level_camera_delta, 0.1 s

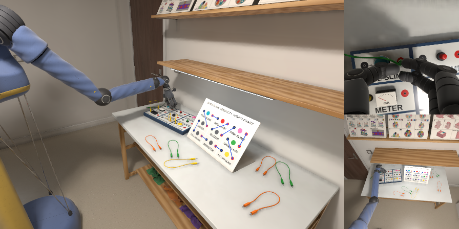R 3 633 1508, 22 96 15, 57 0 -82, 0, tips 0 -15 159, 15 9 157, -15 5 158. Base. Camera 691, 1 42 91, 100 -1 0

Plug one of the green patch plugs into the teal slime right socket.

R502510500499500500500t500506497i500496501m500500500 B500500500
